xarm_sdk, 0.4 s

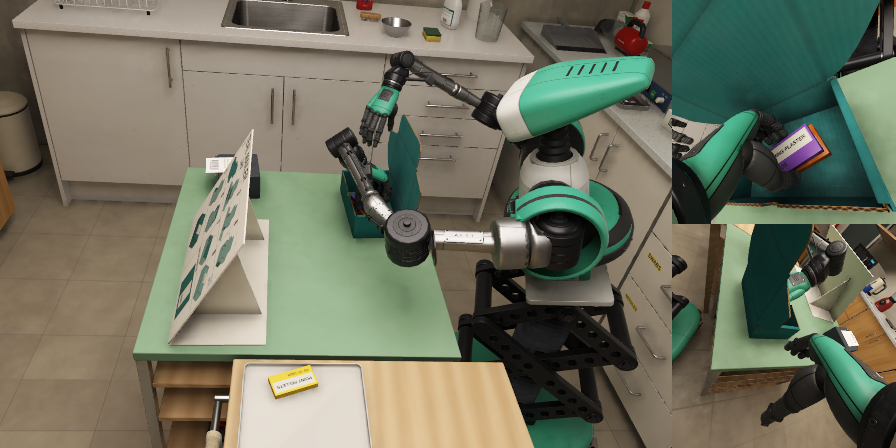R 522 -296 916, 0 0 -100, 26 96 0, 96, tips 15 -12 123, 21 106 124, 4 106 125, -12 107 122, -28 104 102. L 498 -52 835, 1 1 -100, 76 65 1, 58, tips 15 -10 124, 21 -82 126, 4 -83 126, -12 -84 122, -27 -86 110. Base. Camera 366 1183 1683, 14 -79 -60, -97 -24 9
right.set_servo_cartesian([522.2, -295.7, 916.5, -180.0, -0.1, 164.6])
right.set_gripper_position(850)
right.move_thumb(15.1, -11.9, 123.1)
right.move_index(21.2, 106.1, 124.0)
right.move_middle(3.9, 106.0, 125.2)
right.move_ring(-12.4, 106.9, 121.9)
right.move_little(-28.1, 104.3, 102.3)
left.set_servo_cartesian([498.1, -52.3, 834.6, 179.2, 0.0, 130.7])
left.set_gripper_position(510)
left.move_thumb(14.6, -10.1, 124.4)
left.move_index(20.9, -82.4, 125.7)
left.move_middle(3.7, -82.9, 125.7)
left.move_ring(-12.4, -83.5, 121.9)
left.move_little(-27.2, -85.7, 109.5)
base.move(0.0, 0.0, 0.0)

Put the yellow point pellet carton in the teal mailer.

right.set_servo_cartesian([522.0, -295.6, 916.6, -180.0, -0.1, 164.6])
right.move_thumb(15.6, -12.1, 123.1)
right.move_index(21.2, 106.3, 123.9)
right.move_middle(3.9, 106.2, 125.2)
right.move_ring(-12.4, 107.1, 121.9)
right.move_little(-28.0, 104.4, 102.3)
left.set_servo_cartesian([499.6, -47.8, 879.7, 179.2, 0.0, 130.7])
left.set_gripper_position(504)
left.move_thumb(14.6, -10.2, 124.4)
left.move_index(20.9, -82.7, 125.7)
left.move_middle(3.7, -83.1, 125.7)
left.move_ring(-12.3, -83.5, 122.1)
base.move(0.1, 0.1, 0.0)
